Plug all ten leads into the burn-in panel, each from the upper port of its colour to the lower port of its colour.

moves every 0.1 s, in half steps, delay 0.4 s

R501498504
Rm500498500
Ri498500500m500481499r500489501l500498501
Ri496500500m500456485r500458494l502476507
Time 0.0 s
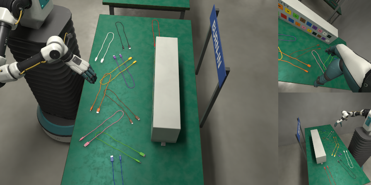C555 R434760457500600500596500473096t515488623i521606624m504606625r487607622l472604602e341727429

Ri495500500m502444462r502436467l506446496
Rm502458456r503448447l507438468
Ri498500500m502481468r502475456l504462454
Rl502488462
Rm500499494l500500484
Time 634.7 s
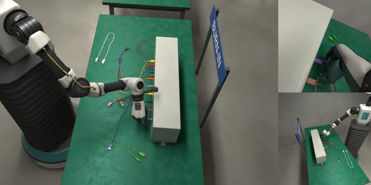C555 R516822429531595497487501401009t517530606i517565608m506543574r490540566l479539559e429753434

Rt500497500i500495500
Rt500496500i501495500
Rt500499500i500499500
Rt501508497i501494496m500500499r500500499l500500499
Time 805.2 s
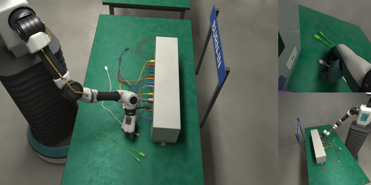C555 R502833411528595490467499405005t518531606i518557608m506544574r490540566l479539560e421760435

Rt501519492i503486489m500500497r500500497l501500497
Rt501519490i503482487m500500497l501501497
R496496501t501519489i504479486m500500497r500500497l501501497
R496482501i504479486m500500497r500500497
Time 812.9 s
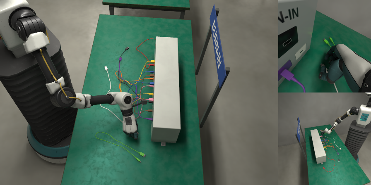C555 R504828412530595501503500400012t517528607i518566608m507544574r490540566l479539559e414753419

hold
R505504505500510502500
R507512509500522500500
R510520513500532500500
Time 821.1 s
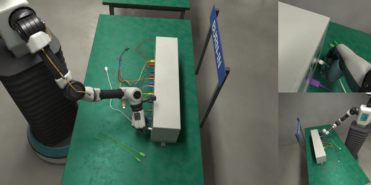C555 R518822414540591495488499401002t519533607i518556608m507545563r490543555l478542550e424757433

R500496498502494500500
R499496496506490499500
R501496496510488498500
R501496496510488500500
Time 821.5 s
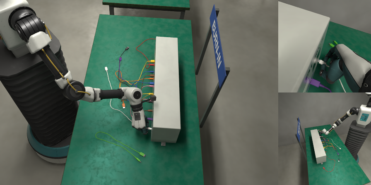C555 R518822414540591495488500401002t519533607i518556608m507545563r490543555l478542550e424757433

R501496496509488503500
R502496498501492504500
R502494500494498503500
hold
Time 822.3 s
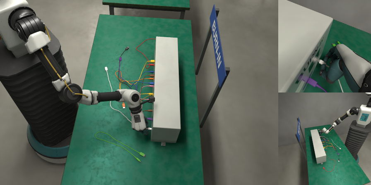C555 R518822414539592504499504400002t519533607i518556608m507545563r490543555l478542550e422754427

R496498501499498494500
R494498501499498494500
R496498501499498496500t500517488i504482486
Rt499515490i504483488
Rt499511492i503487491m500501499
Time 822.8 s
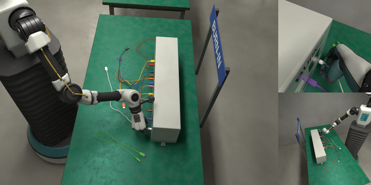C555 R518822414540592504500504400002t519533607i518556608m507545563r490543555l478542550e421755427

Rt498506495i502491494
hold
Rt498505495
R498496502m500499500
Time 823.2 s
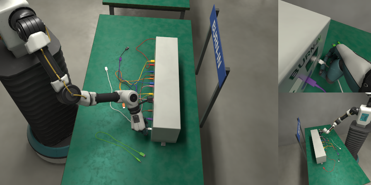C555 R518822414543590504501504400002t520533607i519556608m507545563r490543555l478542550e420755425

hold
hold
hold
R500494500499498504500
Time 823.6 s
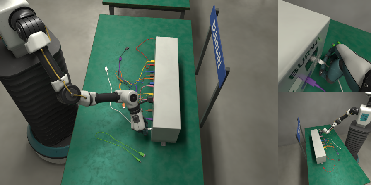C555 R518822414543590504501504400003t519533607i519556608m507546562r490543555l478542550e420755425

R500492500499498506500
R502492502
R502494502500500502500
hold
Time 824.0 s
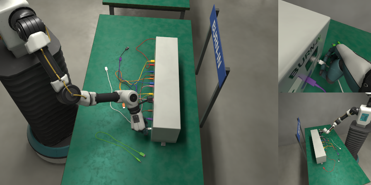C555 R518822414542590504501504400002t519533607i520556608m507545562r490543555l478542550e420755425

R502496502
Rt499507495i501489493
Rt499506495i501490494
Rt500508494i502488492
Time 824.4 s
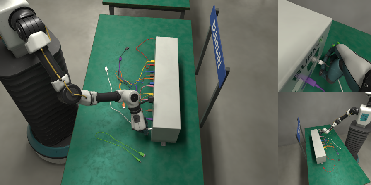C555 R518822414540592504502504400002t519533607i520556608m507545562r490543555l478542550e421754425

Rt500506495i502490494
Rt501508494i503488492
Rt501510493i503486491
Rt501512491i504484489
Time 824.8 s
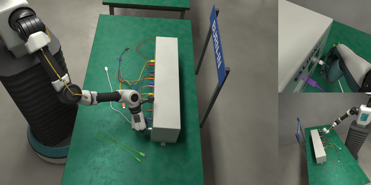C555 R518822414540592504502504400002t518533607i518556608m507545562r490543555l478542550e421754426

Rt501515489i504482487
R496496503500502502500t501516489i504481486
hold
R498498500501500504500t501515490i504482488
Rt500510493i503486491
Rt499506495i501490494m500501499
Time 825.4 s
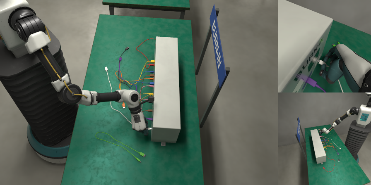C555 R518822414540592504502504400002t518533607i518556608m507545562r490543555l478542550e421754426

Rt499505495i502491494
R500498502502500500500m499500500
R502498502
R502496502498502502500
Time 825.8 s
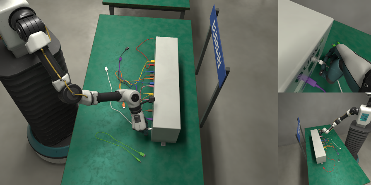C555 R518822414538592504502504400002t519533607i518556608m507545562r490543555l478542550e421754426

R500494502494502503500
Rt500507494i503488493m501500501
Ri502489494
Rt499506495
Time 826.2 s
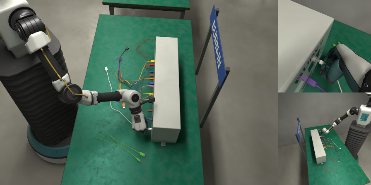C555 R518822414538592505502505400002t518534607i518556608m506545562r490543555l478542550e422754426

Rt500508494i503487492
Rt500511492i503485489
R496498503502498498500t500507495i503488493m500500499
R494498503503496493500t499506495i502489493
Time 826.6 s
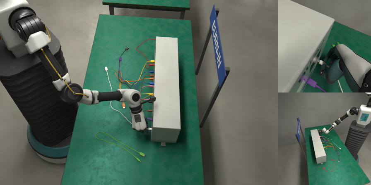C555 R518822414537593503501503400002t518534606i518557608m507545562r490543555l478542550e422755427

R496496503503498493500t499505496i502490494
R498496500503500495500
Rm500500501
R500496500502500500500
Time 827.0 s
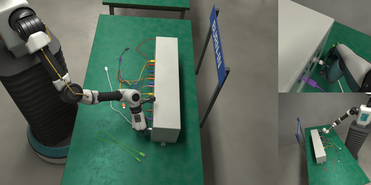C555 R518822414537593503501503400002t518534606i518557608m507545563r490543555l478542550e422754427

R502496502504498499500
R502496502504498499500
R500496502498500500500
R500496502492502499500
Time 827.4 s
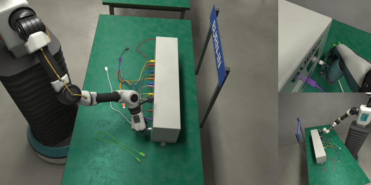C555 R518822414540591506502505400002t518534606i518557609m507545562r490543555l478542550e421754425

R501498504496500501500t500507495i502488493
R501498504504500499500t500506495i502489493
Rt500505496i500491494
R498496500500500500500
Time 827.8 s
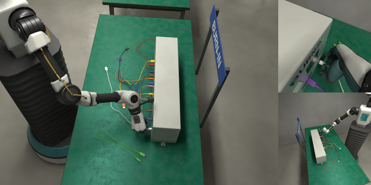C555 R518822414541591507503507400002t517534606i518557609m507545563r490543555l478542550e421753424

Ri502490494
hold
hold
R484498500
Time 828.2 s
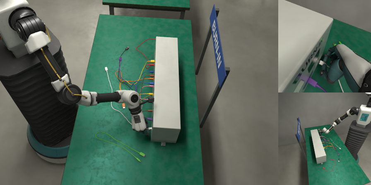C555 R519822414541591507502507400002t517534606i518557609m507545563r490543555l478542550e421754425

R468500501498502502500
R456504501497506505500
R456506501497512507500
R456510501496518511500
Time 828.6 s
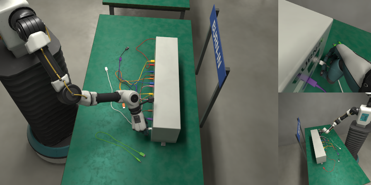C555 R518822414541591506503506400002t517534606i518557609m507545563r490543555l478542550e421754425

R458514501496520513500
R462520500496518513500t500504496i502491494
R467526497496516511500
R482528499497510509500
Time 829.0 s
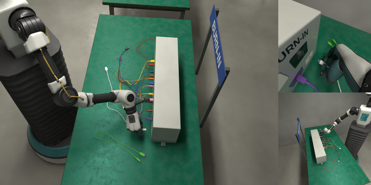C555 R510824413538593502497504400002t517534606i518557609m507545563r490543555l478542550e417753421

R496526501i502491495
R502524502
R500518502
R496512503i501490494
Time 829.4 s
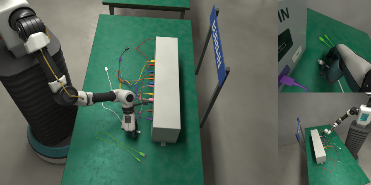C555 R503828413531595496485501401002t518534606i518557608m507545563r490543555l478542550e416757425

Rt500506496i502488493
Rt500508495i503487492
Rt499510493i503485491
Rt499512492i503484490
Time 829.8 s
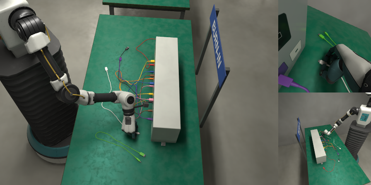C555 R503833412529596495483500401002t518534606i519557608m507545563r490543555l478542550e417759430

Rt499513492
R498506502t500515490i504481487
R498506502500500500500t500517488i504479485
hold
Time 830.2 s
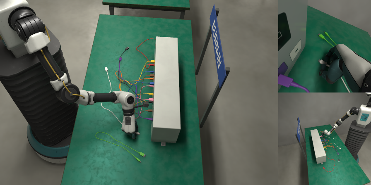C555 R503833412529596495484500401002t519534606i518557608m507545563r490543555l478542550e417759430

Rt500518488
hold
hold
R498496502
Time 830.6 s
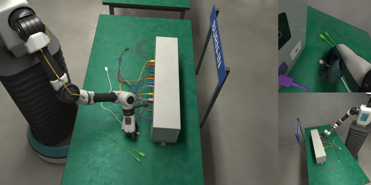C555 R503833412529595495484500401002t519534606i519557608m507545563r490543555l478542550e417759430

R498486502t500517489i505480486
R498476500
R500464502t499513490i504483488m500500499
R505456507500492500500t498508493i503487491r500501499
R514452512500486500500t498505495i502490494
R516462514500484502500
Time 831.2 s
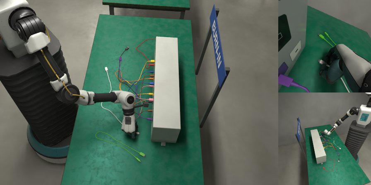C555 R503832412529596495483500401002t519534607i518557608m507545563r490543555l478542550e417759430

R514472510500486502500r500499500
R507486507500490502500
hold
hold
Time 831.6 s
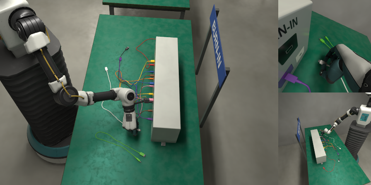C555 R505824414529596497489500401002t518534606i518557609m507545562r490544555l478542550e417755424

hold
R512496502499502494500
R525498502498502488500
R533498501500502484500
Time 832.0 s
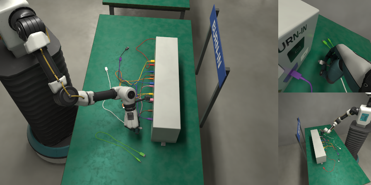C555 R506822415528596499495500400002t518534606i518557609m507545562r490543555l478542550e417753422

R535498501500502484500
R535498501500502484500
R531498501498502484500
R522496501498502488500t498504496i502489493m500500501
R514496502
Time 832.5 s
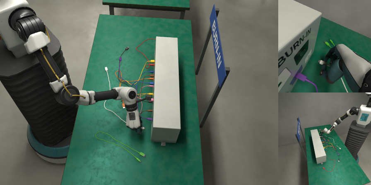C555 R511822415535594498494500400002t518534606i518557609m507545562r490543555l478542550e419755425

hold
hold
hold
R500496500500502500500
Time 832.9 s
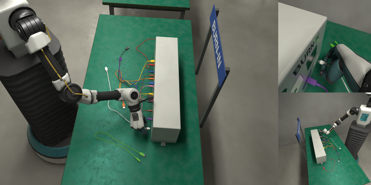C555 R517822414543590497493500400002t518534606i518557609m507545562r490543555l478542550e421757429

R500496500500504500500
R502496500500504500500
R500496500500504500500
R500496500
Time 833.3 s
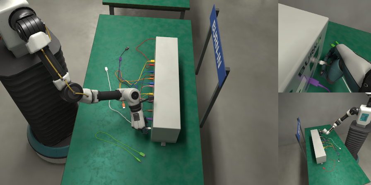C555 R518822415544590497492500400002t517534606i518557609m507545563r490543555l478542550e421757430

R500496502
R502496502
R502496502502500500500
Rt500505496i502488492r500500501
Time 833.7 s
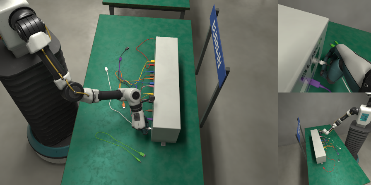C555 R519822414544590496490500401002t517534606i518557609m507545563r490543555l478542550e422757431

R502496502498500498500t500507495i503486491l501500501
R502496502t501509494i501485490
R500496502498500500500i496488492
Rt503505496i500489493m500500499r500500499
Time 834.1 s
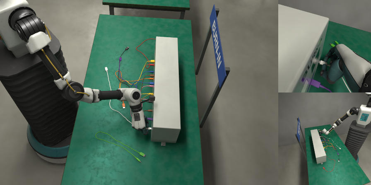C555 R519822414544590496489501401002t516534606i519557609m507545563r490543555l478542550e423757432

Rt502504496i501490493
hold
R490498502t502503497i502490494
R476498502t501502497i502491495m500500501
